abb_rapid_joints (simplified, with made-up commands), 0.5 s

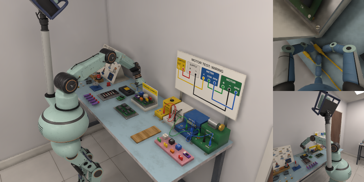R joints -14 66 57 -38 62 -61, 640 28 8, 6 -52 -85, -10 85 -52, 25, tips 0 -21 132, 18 10 132, -18 10 132. Torso joints 299. Base. Camera -390 -1388 998, 49 73 -48, 83 -56 -2
MoveAbsJ [-13.7,65.7,56.8,-38.0,61.7,-61.4], v10, fine, tool0;
g_MoveTo 25.0;
Set_thumb [0.0,-20.7,132.2];
Set_index [17.8,10.2,132.3];
Set_middle [-17.6,10.1,132.2];
Set_torso [298.6];
Set_base [0.0,0.0,0.0];

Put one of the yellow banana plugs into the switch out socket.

MoveAbsJ [-13.8,66.1,56.5,-38.2,61.7,-61.2], v10, fine, tool0;
g_MoveTo 15.3;
Set_thumb [0.0,-15.6,132.2];
Set_index [13.6,8.3,132.4];
Set_middle [-14.1,8.3,132.5];
Set_base [0.1,0.0,0.0];
